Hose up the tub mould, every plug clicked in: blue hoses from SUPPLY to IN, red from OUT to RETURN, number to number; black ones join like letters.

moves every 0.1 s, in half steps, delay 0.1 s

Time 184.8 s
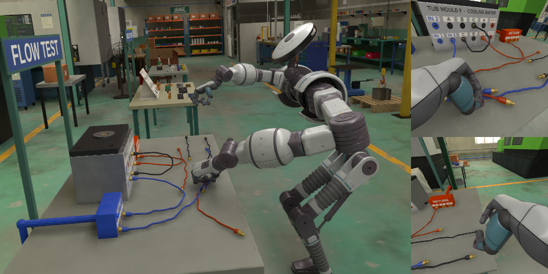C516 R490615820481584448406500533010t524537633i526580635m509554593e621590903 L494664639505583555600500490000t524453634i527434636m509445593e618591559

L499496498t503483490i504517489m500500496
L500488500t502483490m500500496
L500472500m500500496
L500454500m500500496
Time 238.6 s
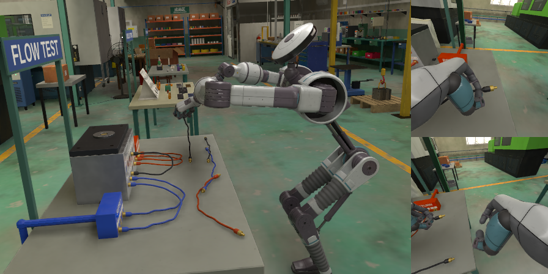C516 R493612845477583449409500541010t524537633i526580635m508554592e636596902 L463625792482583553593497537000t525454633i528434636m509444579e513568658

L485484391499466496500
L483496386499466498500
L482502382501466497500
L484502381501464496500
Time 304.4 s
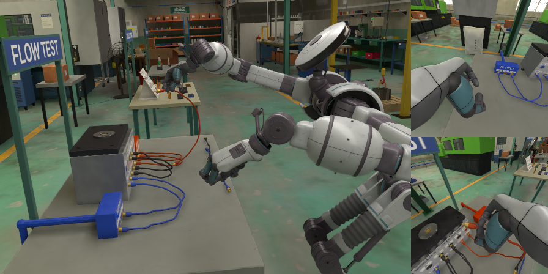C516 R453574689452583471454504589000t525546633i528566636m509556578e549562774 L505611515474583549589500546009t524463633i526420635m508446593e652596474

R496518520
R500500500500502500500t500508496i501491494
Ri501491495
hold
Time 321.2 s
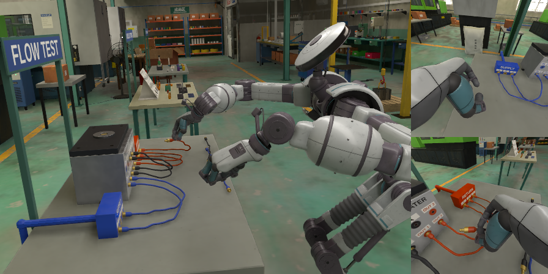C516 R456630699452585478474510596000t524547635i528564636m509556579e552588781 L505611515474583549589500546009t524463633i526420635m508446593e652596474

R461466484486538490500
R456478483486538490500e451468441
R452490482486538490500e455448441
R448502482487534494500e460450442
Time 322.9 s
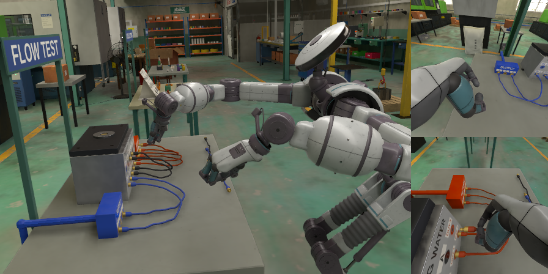C516 R429635692452586484519528594000t524547635i528564636m509556579e532583753 L505611515474583549589500546009t524463633i526420635m508446593e652596474

hold
R494500500
R485500499
R478502499
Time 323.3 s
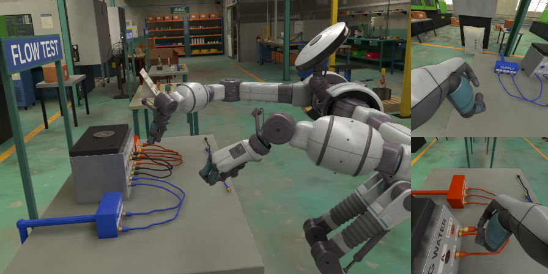C516 R429635692452586484519528594000t524547635i528564636m509556579e532583753 L505611515474583549589500546009t524463633i526420635m508446593e652596474

R474502498499502498500
R478500499
R482498497
R487498500
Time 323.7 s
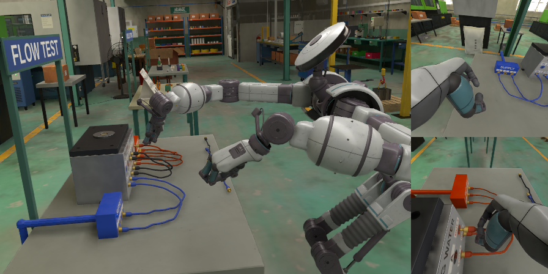C516 R424635692453587484520529594000t524547635i528564636m509556579e530583749 L505611515474583549589500546009t524463633i526420635m508446593e652596474

R491500499
hold
hold
hold
R498500501
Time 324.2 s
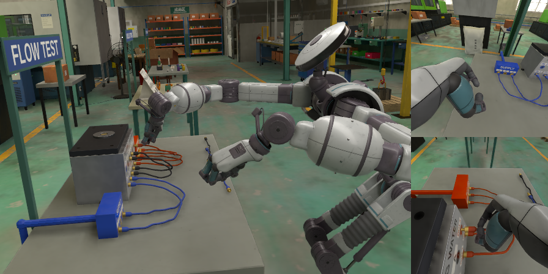C516 R423635692453587484520528594000t524547634i528564636m509556579e529583748 L505611515474583549589500546009t524463633i526420635m508446593e652596474

hold
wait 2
R494500500
R491500499
R487498498
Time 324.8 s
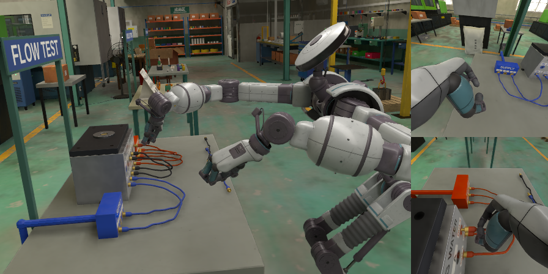C516 R422635692453587484520528594000t524547634i528564636m509556579e529583748 L505610515474583549589500546009t524463633i526420635m508446593e652596474

R482500497
R480500498
R478500497
R478500497t504517490
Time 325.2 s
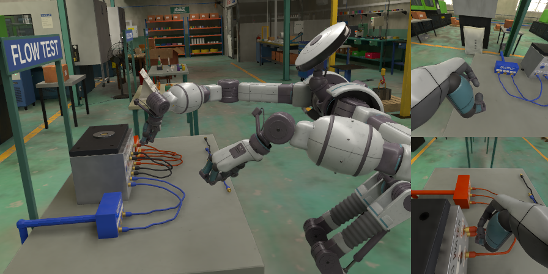C516 R420634692453587484520529594000t523549633i528562635m509556579e528583745 L505610515474583549589500546009t524463633i526420635m508446593e652596474

R487504498
hold
Rt502506498i500498498
Rm500500502
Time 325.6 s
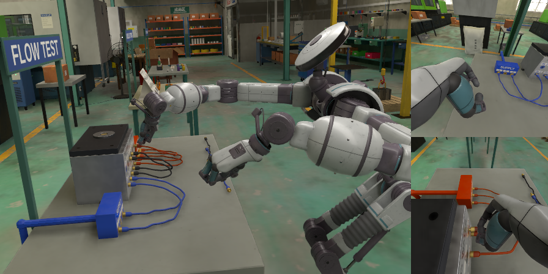C516 R418634692453587484520529594000t523549633i528562635m509556579e527583744 L505610515474583549589500546009t524463633i526420635m508446593e652596474

Rt503508497i501496497m500499504
Rt503513493i502490493m500500501
Rt503509495i502493496m500500497
Rt502504497i500497498
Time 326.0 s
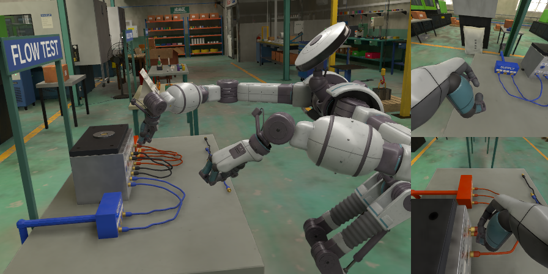C516 R418635692453587484520528594000t522551633i530563634m509555581e527583744 L505611515474583549589500546009t524463633i526420635m508446593e652596474

Rt501499500i498501501m500501497
Ri499502501m500500501
Rt501499500m500500504
Rt502503499i501498499m500499506
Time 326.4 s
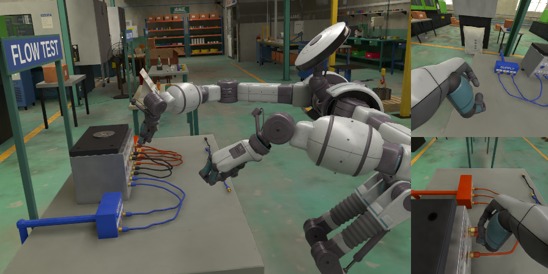C516 R418635692453587484520529594000t522549632i528565635m509556579e528583744 L505610515474583549589500546009t524463633i526420635m508446593e652596474

R497502499t503509495i502492495
R496502499t504515492i503487492m500500501
Rt503511495i501490495m500501497
R496500499t502506498i500494498m500500496
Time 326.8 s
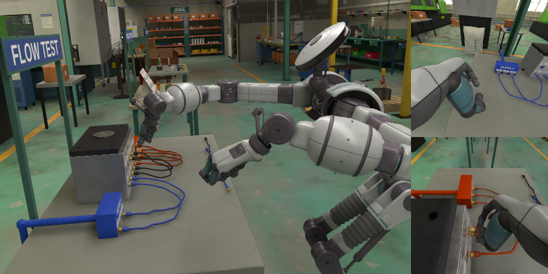C516 R417635692453587484520529594000t522551631i528564634m509555583e527583744 L505611515474583549589500546009t524463633i526420635m508446593e652596474

Rm500500497
Ri496496498m500500498
Rt503508497i499493496
Rt503510496i501491495
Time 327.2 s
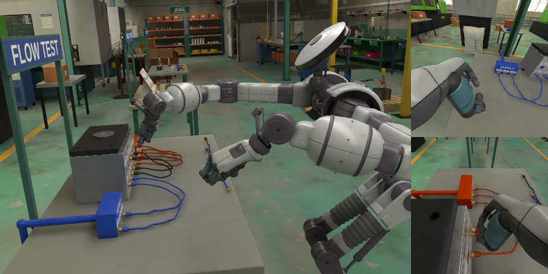C516 R417635692453587484520529594000t522551632i529564635m509555579e527583743 L505610515474583549589500546009t524463633i526420635m508446593e652596474

Rt504511495i502489494
Rt504513494i502488493
hold
Rt504512494
Rt504511494i502489493m500500501
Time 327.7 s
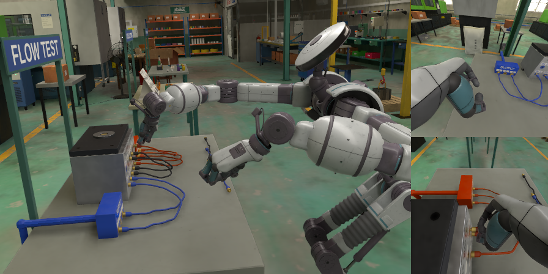C516 R417634692453587484520529594000t522552632i529564635m509556579e527583743 L505611515474583549589500546009t524463633i526420635m508446593e652596474

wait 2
Rt505513493i503487492
R502502499
hold
R502502499
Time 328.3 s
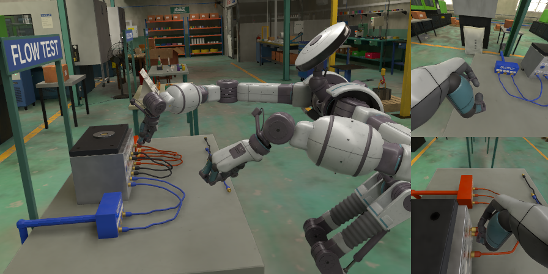C516 R417635691453587484520529594000t522551632i528564635m509556580e527583744 L505611515474583549589500546009t524463633i526420635m508446593e652596474

Rm500500499
R500502500
hold
Rt504512494i502489493m500500501
Rt503504497i501497496m500499504
Rt502491501i498510500m500500507
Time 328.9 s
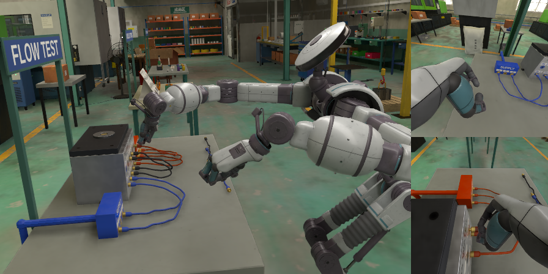C516 R417635691453587484520529594000t522551632i529564634m509555579e527583744 L505611515474583549589500546009t524463633i526420635m508446593e652596474

Rt501483503i498515501m500498510
Ri498516502m500499509
Rt501489501i499510501m499500507
Rt501497499
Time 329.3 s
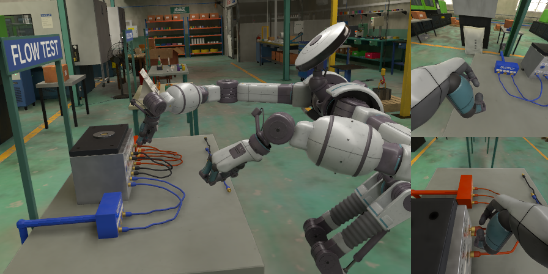C516 R417635691453587484520529594010t523536634i527580635m509553591e527583744 L505611515474583549589500546009t524463633i526420635m508446593e652596474

hold
hold
Rt500501500i500499500
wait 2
R500500500499498503500
R503502501499492504500
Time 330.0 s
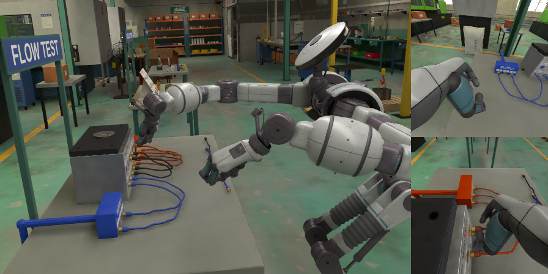C516 R417635691453587484520529594012t524536633i526581635m508554593e527583744 L505611515474583549589500546009t524463633i526420635m508446593e652596474

R505502503499484509500
R510502505499474515500
R510502505500470519500
R509506501499472517500
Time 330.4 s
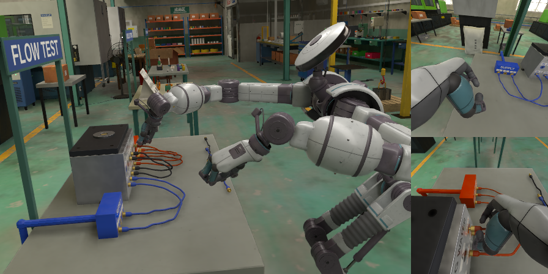C516 R418635692449583477506530595012t524536633i526581635m508554593e532584753 L505611515474583550589500546009t524463633i526420635m508446593e652596474

R504508494500478513500
R501508491
R499506490499496503500
hold
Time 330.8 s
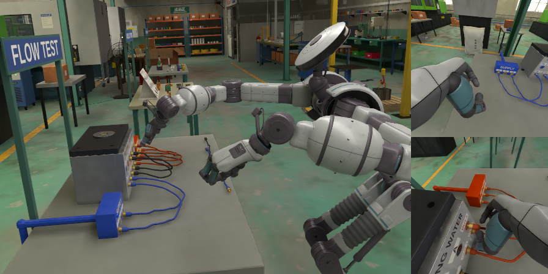C516 R419636691446579471492529595012t524536633i526581635m508554593e534585758 L505610515474583549589500546009t524463633i526420635m508446593e652596474

hold
hold
hold
Ri500499500
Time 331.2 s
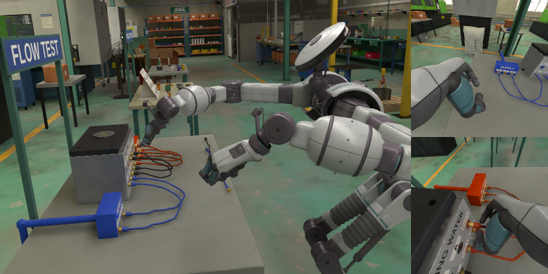C516 R419636690446579470491530595012t524536633i526581635m508554593e534586758 L505611515474583549589500546009t524463633i526420635m508446593e652596474

R502502499t500503500i500496500
Rt500504500i500495500
R501500502i500495500
Rt500503500i501495500
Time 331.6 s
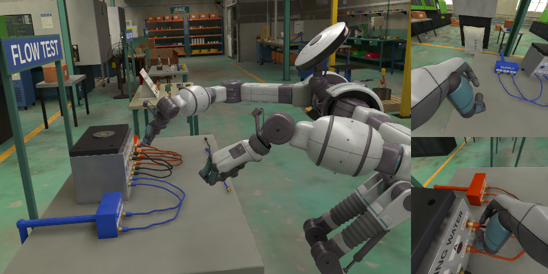C516 R419637690446579470491530595007t524539633i526577636m508554593e534586758 L505611515474583549589500546009t524463633i526420635m508446593e652596474

Ri500500499
Rt500503500i500501500
Rt500503500
Rt500504500
Rt500504500
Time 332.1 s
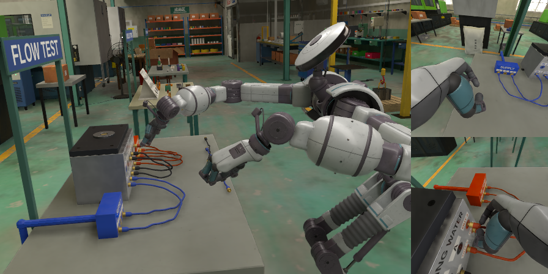C516 R419636690446579470491530595003t524542633i527576636m508554593e534586758 L505611515474583549589500546009t524463633i526420635m508446593e652596474

Rt500504500
Rt500503500
Rt500503500
Rt500503500
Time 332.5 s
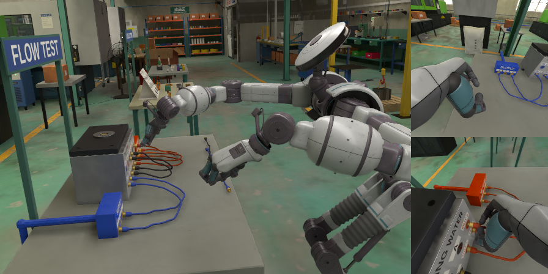C516 R419636690446579470491530595000t524546634i527576636m508554593e534586758 L505611515474583549589500546009t524463633i526420635m508446593e652596474

Rt500499499i500499499
Rt501503498i501495498m500500499
Rt501507495i501491496m501499496
hold
Rt501509495i502491496m500500496
Rm500500496
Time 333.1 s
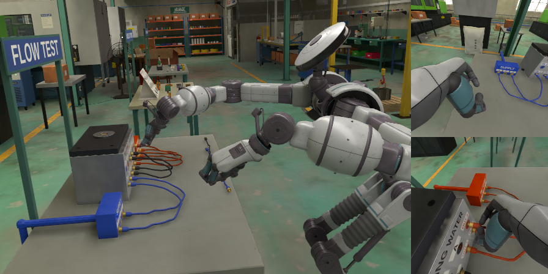C516 R419636690446579470492530595000t524547633i526575635m509554589e534586758 L505611515474583549589500546009t524463633i526420635m508446593e652596474

Ri502490495m500500496
Rt501510495m500500496
Rt502511494i502488494m500500496
Rm500500496
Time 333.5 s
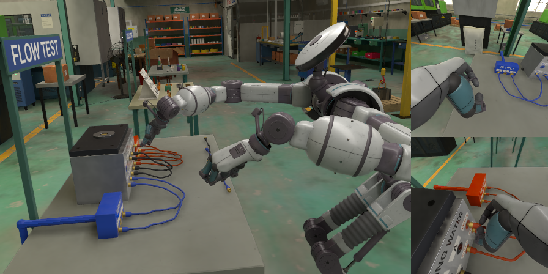C516 R419636690446579470492530595000t524547633i527576635m509554585e534586758 L505611515474583549589500546009t524463633i526420635m508446593e652596474

Rt501512494m500500496
Rm500501497
Ri502487493
Rt502513493m500502498
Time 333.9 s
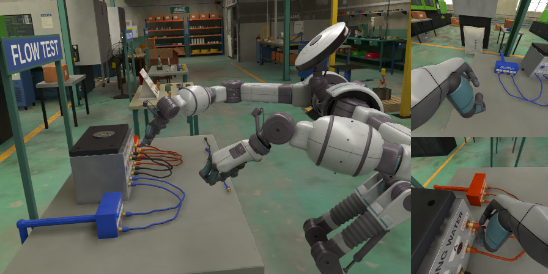C516 R419636690446579470492530595000t524547633i526576635m509556579e534586758 L505611515474583549589500546009t524463633i526420635m508446593e652596474

Rm500501499
Ri503486493
hold
Rt502514492
Rt502515492i503485492
hold
R497500499
R493498498
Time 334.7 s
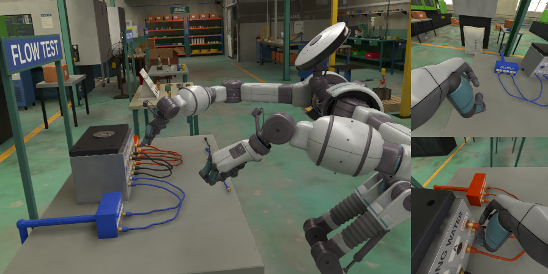C516 R419636690446579470492530595000t525547633i528576636m509556579e534586758 L505611515474583549589500546009t524463633i526420635m508446593e652596474

R489498499
R485498499
R480498498
R478500497
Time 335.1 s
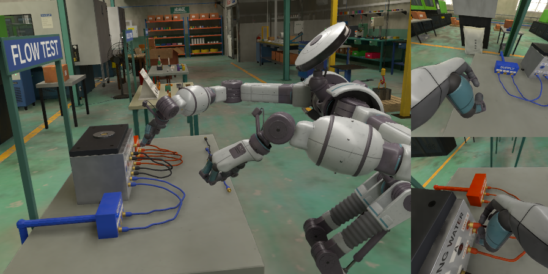C516 R418636690446579470492530595000t522548633i528575635m509556579e534586757 L505610515474583549589500546009t524463633i526420635m508446593e652596474

R478500497
R480500498
hold
hold
